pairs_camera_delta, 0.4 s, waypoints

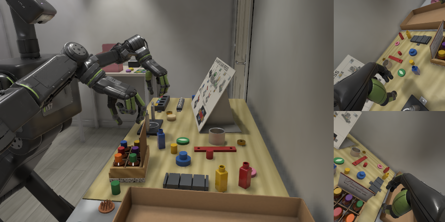R -109 24 736, 16 93 34, 99 -14 -9, 40, tips 15 19 124, 24 74 126, 6 74 125, -10 40 65, -21 39 59. L -43 -80 1086, 3 94 34, -87 -14 48, 32, tips 15 -23 125, 24 -70 126, 6 -70 125, -10 -41 66, -21 -39 60. Base. Camera 1306, -3 -94 -33

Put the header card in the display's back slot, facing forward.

R: position x=+0 y=+0 z=-3 rotation rx=-0.2 ry=+0.0 rz=+0.2 grip=+1 thumb thumb_x=+0 thumb_y=+0 thumb_z=+0 middle middle_x=+0 middle_y=+0 middle_z=+0 ring ring_x=+0 ring_y=+0 ring_z=+0 little little_x=+0 little_y=+0 little_z=+0 | L: position x=+0 y=+0 z=+1 grip=+1 thumb thumb_x=+0 thumb_y=+0 thumb_z=+0 index index_x=+0 index_y=-1 index_z=+0 middle middle_x=+0 middle_y=-1 middle_z=+0 ring ring_x=+0 ring_y=+0 ring_z=+0 little little_x=+0 little_y=+0 little_z=+0 | base forward=+0 left=+0 turn_left=+0.0
